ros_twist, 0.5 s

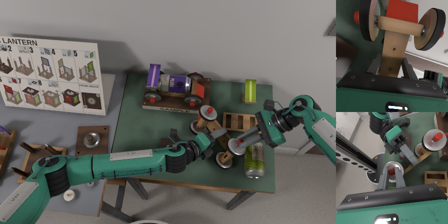R 431 -413 145, -16 77 -61, 98 5 -20, 16. L 486 -354 62, 44 -79 -42, 20 -36 91, 51. Camera 142 -183 1046, 42 0 -91, -9 -100 -4

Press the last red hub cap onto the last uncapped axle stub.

right_twist: {linear: {x: -0.002, y: 0.004, z: -0.007}, angular: {x: 0.00, y: 0.00, z: 0.00}}
right_gripper: {position: 0.000}
left_twist: {linear: {x: 0.000, y: 0.000, z: 0.000}, angular: {x: 0.00, y: 0.00, z: 0.00}}
left_gripper: {position: 0.041}
